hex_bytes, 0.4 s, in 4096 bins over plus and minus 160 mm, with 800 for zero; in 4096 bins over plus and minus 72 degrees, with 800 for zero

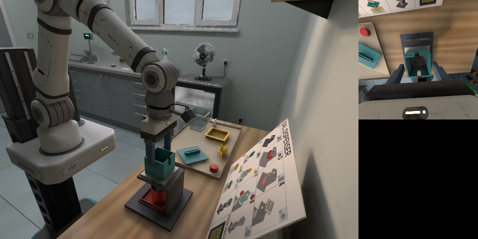R -45 312 437, -1 100 0, -47 -1 -88, 75. Base. Camera 1322, 2 42 91, 100 -4 0

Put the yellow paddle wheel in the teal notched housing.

8EC4EC65E80D7FB67F618800800800
